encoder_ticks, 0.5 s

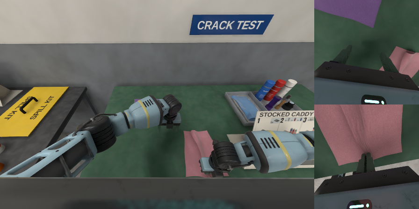R joints 82 53 -122 127 -128 63 87, 258 -238 19, 1 0 -100, 0 -100 0, 3. L joints 68 -5 -78 58 57 -87 -118, 465 -60 57, 1 1 -100, 1 -100 -1, 84. Torso joints 515. Base. Head 0 46. Camera 95 1 641, 70 0 -72, 0 -100 0
2985,2649,664,3494,589,2767,3036,3,2826,1989,1165,2712,2691,1058,707,84,515,0,0,2048,2049,2569

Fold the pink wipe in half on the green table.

2968,2577,689,3480,596,2795,3083,6,2825,1987,1165,2706,2692,1060,704,84,515,-1,-34,2046,2048,2569
